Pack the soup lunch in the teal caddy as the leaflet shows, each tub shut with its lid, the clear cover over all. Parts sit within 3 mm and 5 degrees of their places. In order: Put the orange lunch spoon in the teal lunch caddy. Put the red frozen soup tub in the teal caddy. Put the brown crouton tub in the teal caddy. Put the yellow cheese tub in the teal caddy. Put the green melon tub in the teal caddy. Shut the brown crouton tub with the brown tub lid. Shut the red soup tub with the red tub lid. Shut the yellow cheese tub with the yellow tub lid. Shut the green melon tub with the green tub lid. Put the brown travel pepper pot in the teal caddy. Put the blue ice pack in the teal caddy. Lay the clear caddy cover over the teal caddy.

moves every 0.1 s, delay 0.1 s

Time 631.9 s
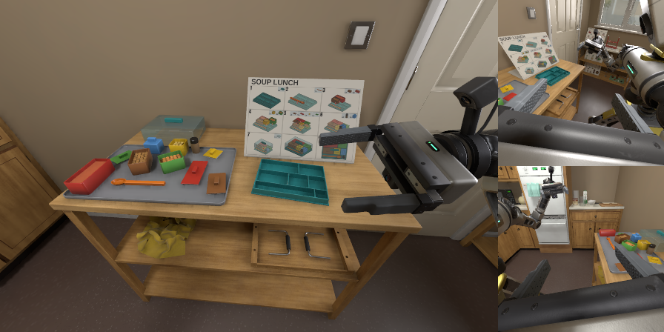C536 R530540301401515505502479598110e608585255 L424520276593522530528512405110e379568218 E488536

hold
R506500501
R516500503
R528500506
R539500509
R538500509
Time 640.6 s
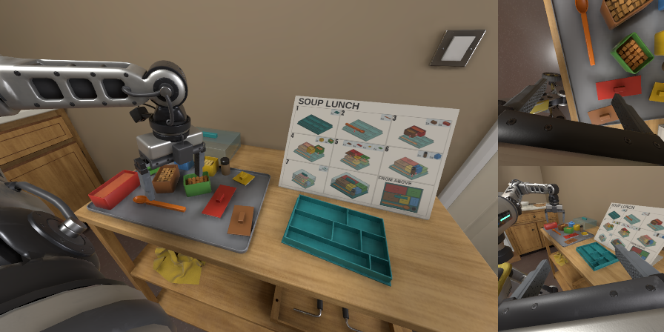C534 R592541240440515579576479562110e591585161 L458570331482598504561508579110e400513304 E537534

L483500503507482507500
L485499502506485506500
L488499501506488505500
L491499500505491504500
L494500500503494503500
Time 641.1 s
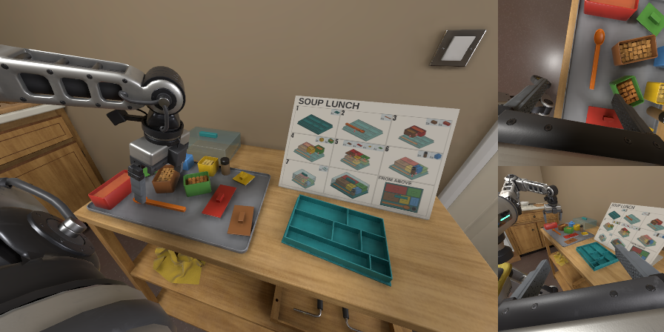C534 R592541240440515579576479562110e591585161 L450570333469594509533502595110e401506301 E537534

L496500501501496502500
hold
L500500500500500500500
hold
hold
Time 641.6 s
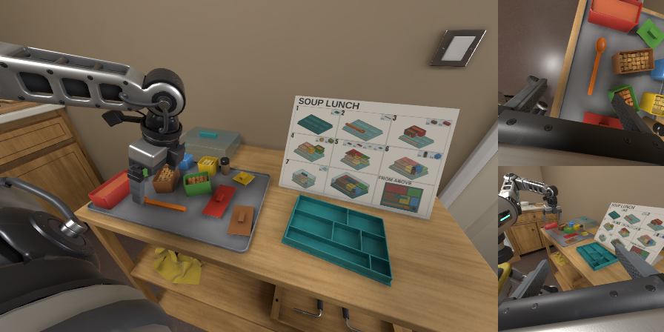C534 R592541240440515579576479562110e591585161 L448570333465593509526500597110e402505300 E537534

L503510505500500500460
L507522510500500500460
L510532515500500500460
L512536517500500499460
L511533516
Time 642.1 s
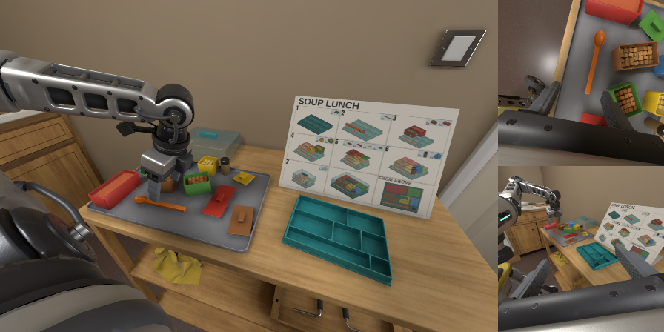C534 R592541240440515579576479562110e591585161 L450578336465593509526500596068e404510307 E537534

L509526512
L506515507
hold
hold
L500500500
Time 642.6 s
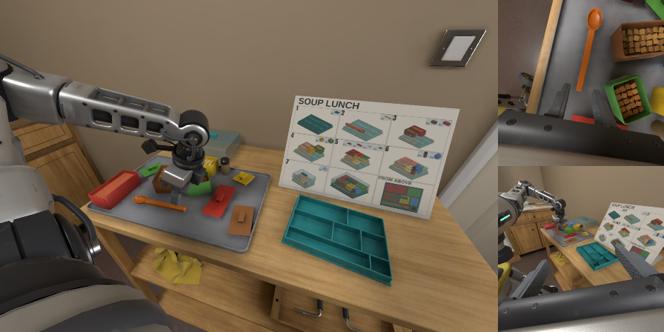C534 R592541240440515579576479562110e591585161 L454589342466593509526500597037e409514314 E537534

hold
L497506501
L493513501
L489520502500499501500
L488523503
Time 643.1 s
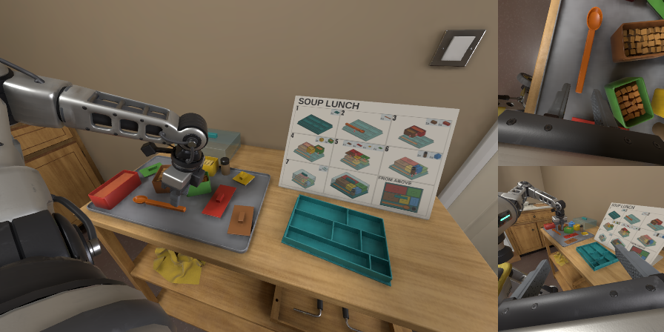C534 R592541240440515579576479562110e591585161 L453592342466594509526500596037e408516314 E537534

L490520502
L494514501
L497508501
L498504501501500500463
hold
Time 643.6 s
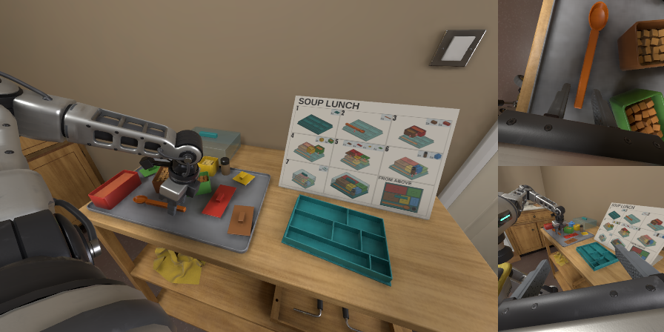C534 R592541240440515579576479562110e591585161 L449601343465593509525500597037e407520314 E537534

hold
hold
L500499500
L500492500
L500482500
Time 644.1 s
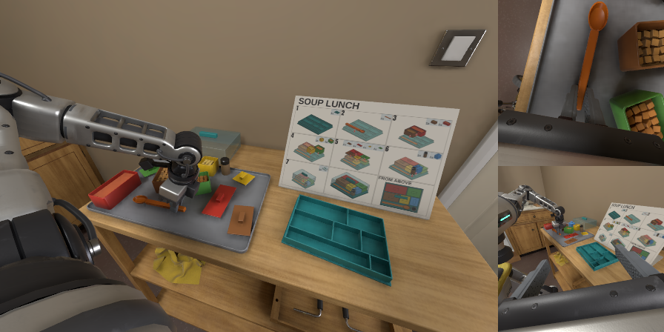C534 R592541240440515579576479562110e591585161 L448601343465593510525499597013e406520314 E537534

L501471499
L503464499499501500500
L514469500499509500500
L527479501500518500500
L536490500499527500500
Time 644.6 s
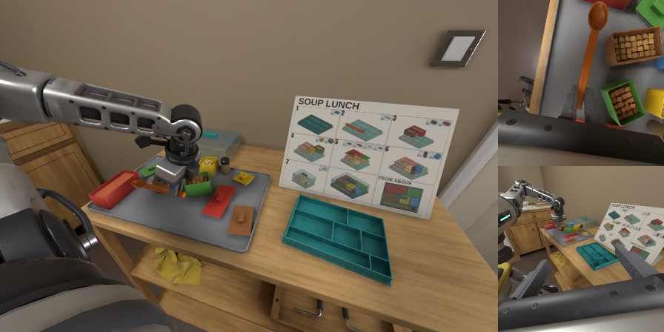C534 R592541241440515579576479562110e591585161 L453586343466593513534500594013e406513311 E537534

L540496500499533499500
L539500500499535498500
L536501500499535498500
L534501500499536498500
L533500499499536499500
